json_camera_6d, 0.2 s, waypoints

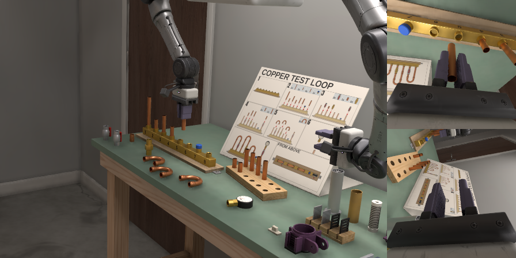R 338 28 1310, -57 -23 79, 4 -97 -26, 27. L -34 -52 1837, -4 96 26, -57 -24 79, 14. Base. Camera 586, 5 -96 -26
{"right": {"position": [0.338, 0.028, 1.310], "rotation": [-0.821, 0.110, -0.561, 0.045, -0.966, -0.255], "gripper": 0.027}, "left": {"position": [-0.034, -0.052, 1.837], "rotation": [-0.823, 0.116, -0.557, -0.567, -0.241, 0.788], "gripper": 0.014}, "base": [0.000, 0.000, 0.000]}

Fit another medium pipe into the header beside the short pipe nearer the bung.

{"right": {"position": [0.337, 0.027, 1.310], "rotation": [-0.820, 0.113, -0.561, 0.040, -0.967, -0.253], "gripper": 0.026}, "left": {"position": [-0.044, -0.043, 1.853], "rotation": [-0.823, 0.117, -0.556, -0.567, -0.242, 0.788], "gripper": 0.000}, "base": [0.000, 0.000, -0.001]}
